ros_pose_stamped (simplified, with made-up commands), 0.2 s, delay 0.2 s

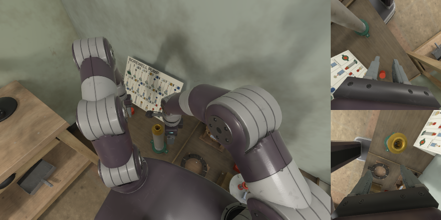R 288 132 306, 1 0 -100, 92 38 1, 78. L 322 406 237, -15 -9 -99, -51 86 0, 36. Base. Head 24 56. Camera 6 32 936, 51 23 -83, 41 -91 0
right_pose: {position: {x: 0.2880, y: 0.1316, z: 0.3060}, orientation: {x: 0.557, y: 0.831, z: 0.003, w: 0.002}}
right_gripper: {position: 0.0780}
left_pose: {position: {x: 0.3216, y: 0.4062, z: 0.2374}, orientation: {x: 0.261, y: -0.962, z: 0.024, w: 0.083}}
left_gripper: {position: 0.0365}
base: {forward: 0.0000, left: 0.0000, turn_left: 0.000}
head: {pan: 0.419, tilt: 0.977}

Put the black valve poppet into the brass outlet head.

right_pose: {position: {x: 0.2644, y: 0.0383, z: 0.3032}, orientation: {x: 0.556, y: 0.831, z: -0.002, w: 0.002}}
left_pose: {position: {x: 0.3600, y: 0.3243, z: 0.2107}, orientation: {x: 0.381, y: -0.919, z: 0.037, w: 0.089}}
base: {forward: 0.0001, left: 0.0001, turn_left: 0.000}
